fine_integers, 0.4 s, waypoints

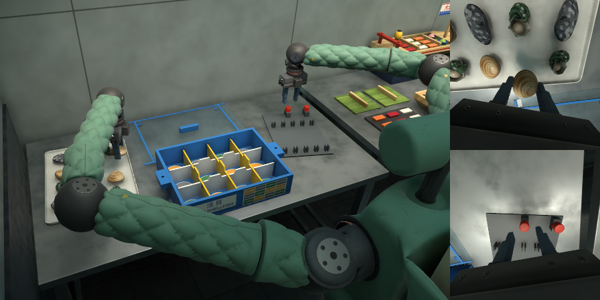R 882 -184 91, 0 0 -100, 0 -100 0, 44. L 818 560 68, 0 0 -100, 93 -37 0, 47. Base. Camera -316 689 929, 71 -34 -61, -41 -91 4
88193,-18422,9129,31399,16,20,4377,81847,56008,6781,-26027,-17590,-7,4688,0,0,0

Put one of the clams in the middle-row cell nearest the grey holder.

88189,-18415,9149,31401,18,16,4377,78670,49324,10846,-29129,-11785,-45,4341,2,4,1
